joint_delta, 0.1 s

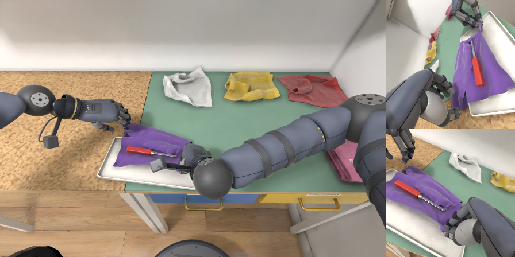R joints 80 16 -108 129 -152 85 -54, 369 58 840, -1 30 -95, 100 3 0, 0, tips 14 40 125, 21 50 125, 4 48 126, -13 47 122, -28 49 109. L joints 86 79 -103 111 114 -34 -64, 482 285 868, 28 -4 -96, -28 95 -12, 29, tips 15 -25 124, 21 -68 125, 4 -69 125, -12 -69 122, -27 -71 109. Torso joints 643. Base. Head 5 52. Camera 125 6 1348, 61 5 -79, 9 -100 0

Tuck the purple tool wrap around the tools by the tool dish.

R500501500501500500500501t504523491i499489495m501493496r500501500l500500500 L480483521472553464368500t500500500i500500500m500500500r500500500l500500500 B500500500
